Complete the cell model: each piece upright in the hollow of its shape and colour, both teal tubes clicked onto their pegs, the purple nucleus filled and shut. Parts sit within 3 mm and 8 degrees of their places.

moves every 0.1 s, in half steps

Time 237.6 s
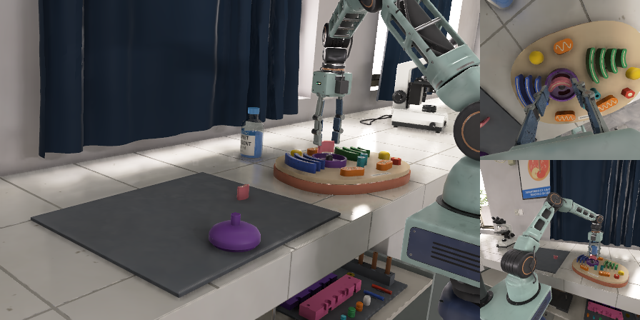C514 R564572600500600499584501554055e570474517

R502528504502496500500
R500518500
hold
hold
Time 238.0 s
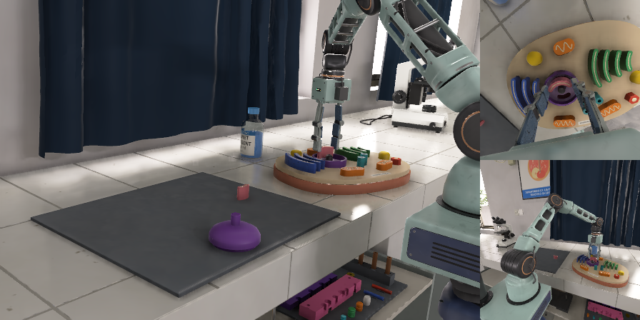C514 R565575600500600499584501555055e569475518

R500500500
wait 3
R500502500
R502506500500498500500
R502508500
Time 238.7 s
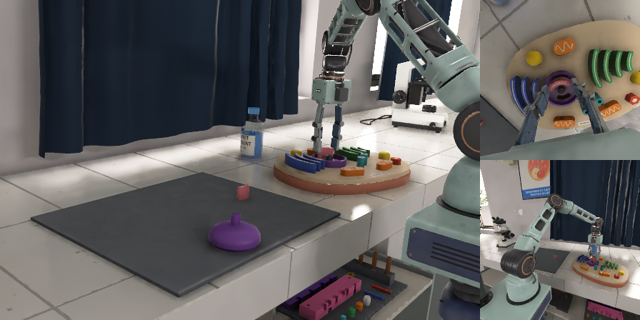C514 R565576600500600499583501556055e569475519

R500508500
R500508500
R500510500
R500510498
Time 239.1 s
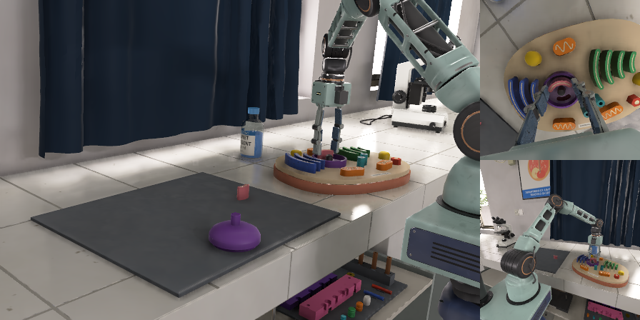C514 R565578600500600499583501556055e569476519

R500510498
R500508500
hold
hold
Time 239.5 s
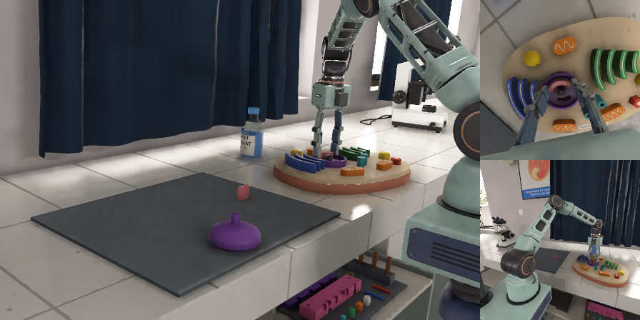C514 R565579600500600499583501556055e569476520

R500500500500500500510
hold
hold
hold
hold
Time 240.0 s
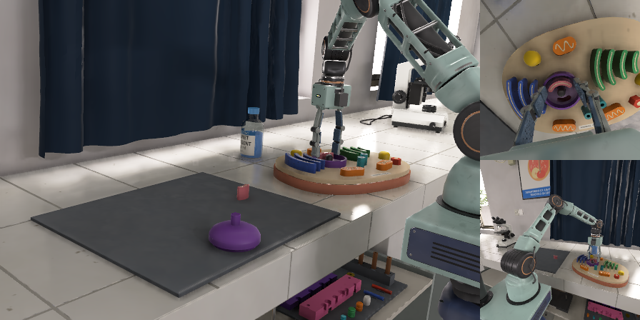C514 R565579600500600499583501556065e569476520

R498490498
R493480493
R480476478500496500500e491486475
R466478460500494500500
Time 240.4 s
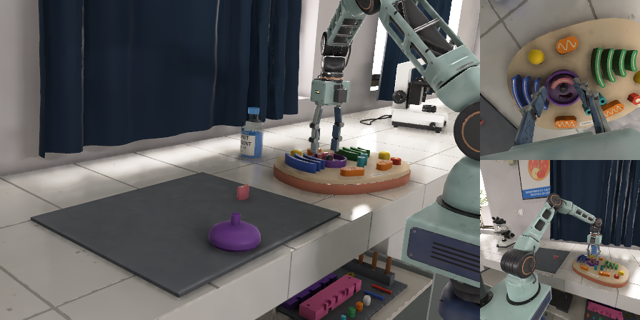C514 R563576598500600499583501557065e568475517

R450480442500492500500
R439484431500492500485
R432490424500490500500
R426494418500488500500
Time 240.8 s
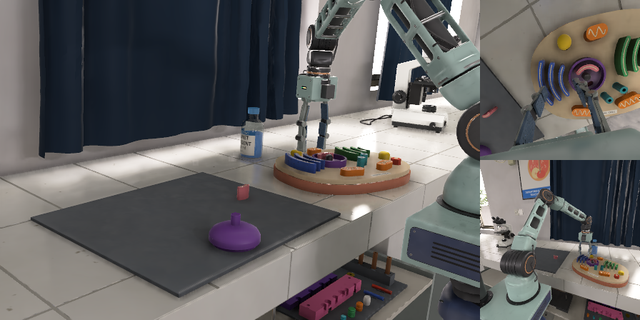C514 R550572584500600500579500562060e566468505

R424496416498488500500
R425496414498488500500e486486444
R426500418500490500500
R424502416500488500500
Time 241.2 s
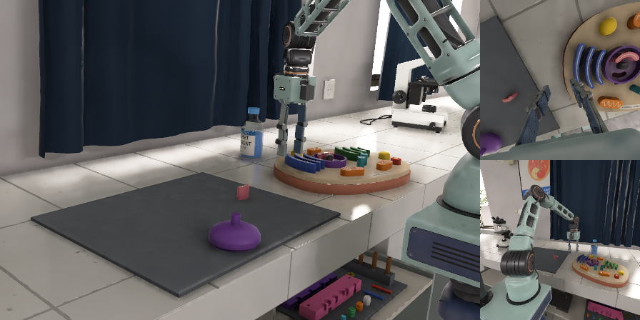C514 R534572565500600500573500568050e564464492

R428504418498488500500
R426506418498488500500
R426510418500490500500
R432516422500490500500
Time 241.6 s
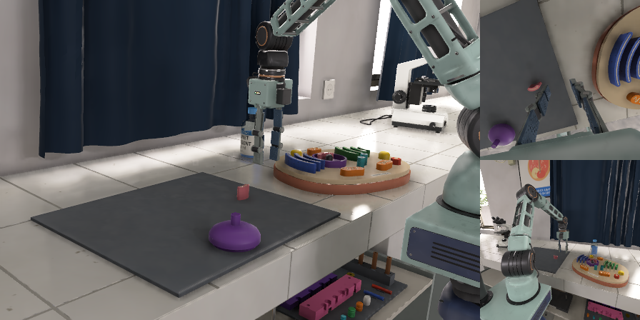C514 R518573547500600500567500574050e562463483

R441522431498490502500e479510470
R451526447498492502500
R470528465
R484528480500498500500
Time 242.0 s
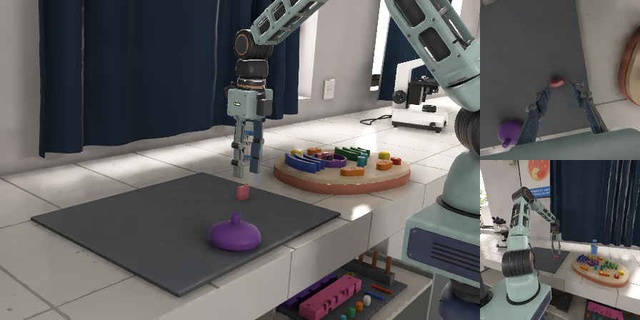C514 R507579535500600500563500578050e557466478

R493522491
R496516498
R500508502
hold
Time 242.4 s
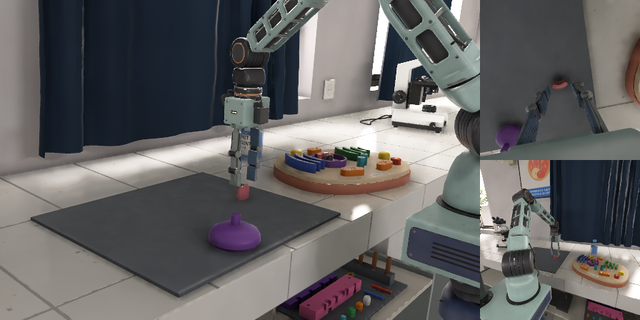C514 R506582534500600500562500578050e555467478

hold
hold
R500506500
R500512500
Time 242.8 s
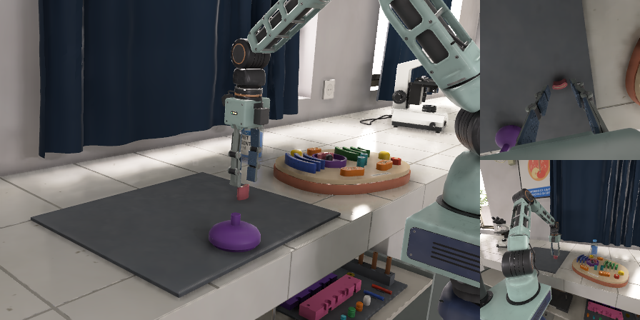C514 R507583534500600500562500578050e555467478

R502514500
R502514500
R500510500
R500506500500500500481
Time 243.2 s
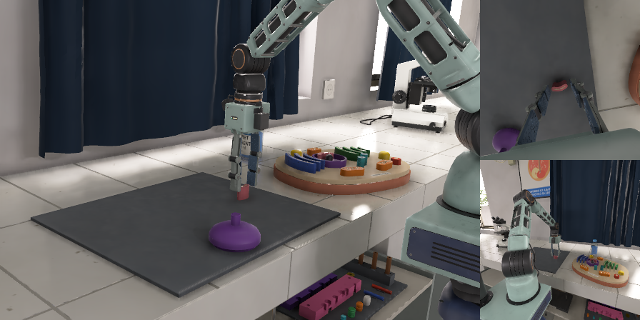C514 R507586534500600499562500578050e554468479

R500502500
hold
hold
hold
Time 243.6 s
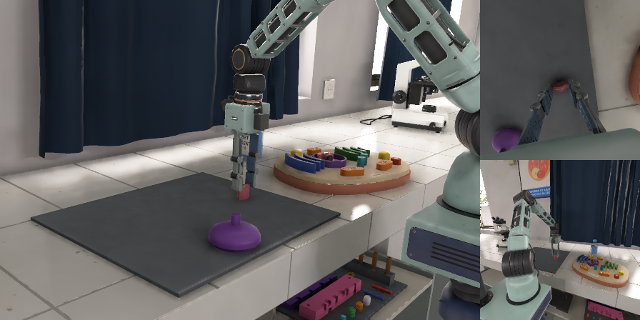C514 R507586534500600499562500578037e554468479

hold
R500498500
R500488500500500500490
R502474502
R507456507
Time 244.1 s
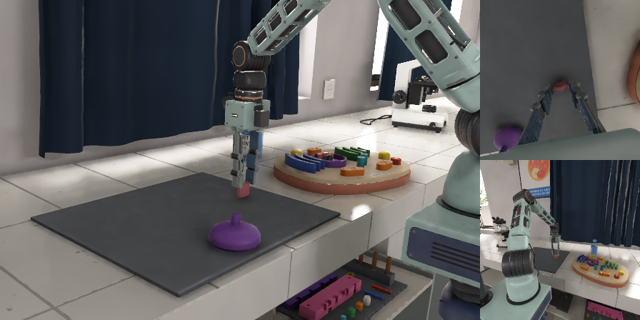C514 R507583535500600500562500578037e556467478

R515440514500502500500
R533430530500504500500
R553430548500508500500
R573442566500510500500
